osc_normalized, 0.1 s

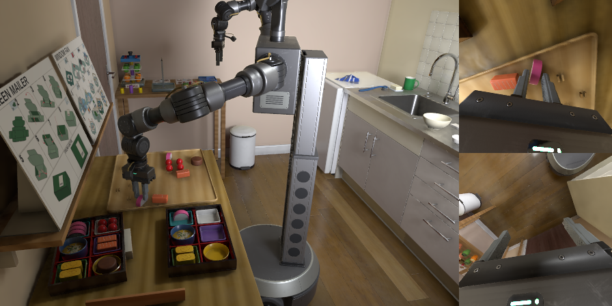R 364 -483 348, 0 0 -100, 0 100 0, 110. L 518 504 38, 0 0 -100, 97 -25 0, 26. Base. Camera 79 1567 753, 9 -90 -43, -99 -11 2

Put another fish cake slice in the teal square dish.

[0.000, 0.000, 0.000, 0.000, 0.000, 0.000, -1.00, 0.001, -0.002, -0.003, 0.000, 0.000, 0.000, 0.58, 0.000, 0.000, 0.000]
